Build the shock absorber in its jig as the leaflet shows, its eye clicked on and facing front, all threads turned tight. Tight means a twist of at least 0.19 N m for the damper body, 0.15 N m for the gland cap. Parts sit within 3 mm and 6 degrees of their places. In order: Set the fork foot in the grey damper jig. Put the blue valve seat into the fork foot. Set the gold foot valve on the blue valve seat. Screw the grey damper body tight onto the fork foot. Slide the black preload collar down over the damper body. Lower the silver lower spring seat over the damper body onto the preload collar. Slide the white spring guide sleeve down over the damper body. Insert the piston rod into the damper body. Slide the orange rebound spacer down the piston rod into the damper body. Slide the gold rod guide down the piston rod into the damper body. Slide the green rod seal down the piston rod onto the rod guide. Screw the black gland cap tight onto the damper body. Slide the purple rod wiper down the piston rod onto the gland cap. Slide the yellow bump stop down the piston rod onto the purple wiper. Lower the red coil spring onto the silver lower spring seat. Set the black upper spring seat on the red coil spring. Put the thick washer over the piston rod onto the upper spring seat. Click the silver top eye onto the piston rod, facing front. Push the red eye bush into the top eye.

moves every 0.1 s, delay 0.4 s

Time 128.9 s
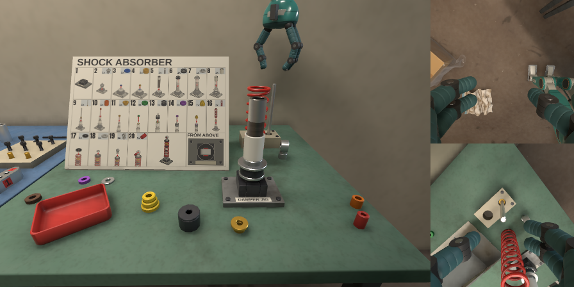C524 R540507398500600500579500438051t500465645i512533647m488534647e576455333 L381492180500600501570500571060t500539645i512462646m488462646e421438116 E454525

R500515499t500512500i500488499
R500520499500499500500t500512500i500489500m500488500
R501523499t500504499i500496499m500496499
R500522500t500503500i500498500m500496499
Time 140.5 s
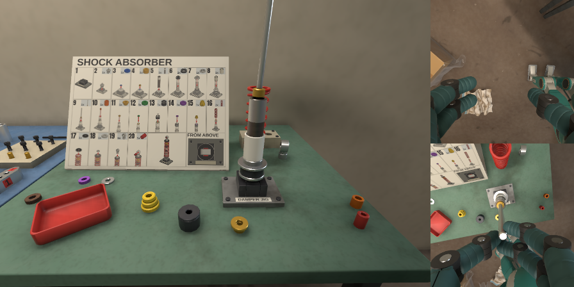C524 R519471335500600500599500486000t500491645i512509646m488500643e588439324 L381492180500600501570500571060t500539645i512462646m488462646e421437116 E454525

R500500500
hold
hold
R500502500
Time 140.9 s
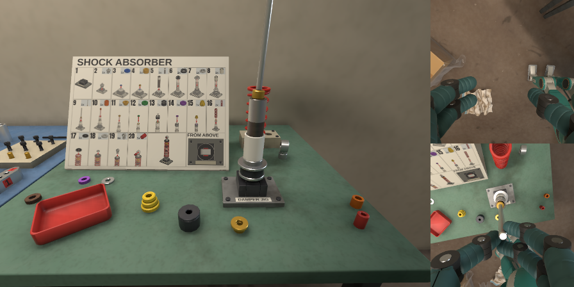C524 R519472334500600500599500486000t500491645i512509646m488500643e588439324 L381492180500600501570500571060t500539645i512462646m488462646e421437116 E454525

R500504500
R500506500
R499507499
R498511498
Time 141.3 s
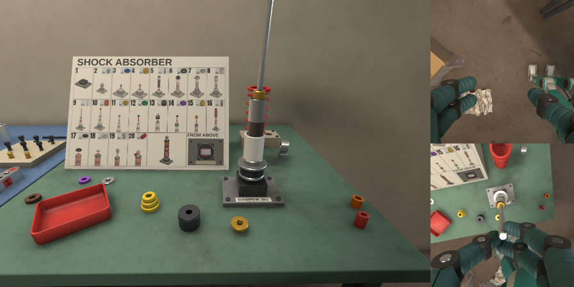C524 R519472334500600500599500486000t500491645i512509646m488500643e588439324 L381492180500600501570500571060t500539645i512462646m488462646e421437116 E454525

R498514498
R498517498
R499520499
R500523499
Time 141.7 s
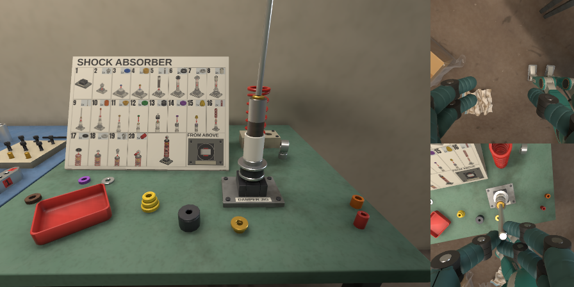C524 R519475334500600500599500486000t500491645i512509646m488500643e589440324 L381492180500600501570500571060t500539645i512462646m488462646e421437116 E454525

R500524499500499501500
R500520500
R500515500
R500510500
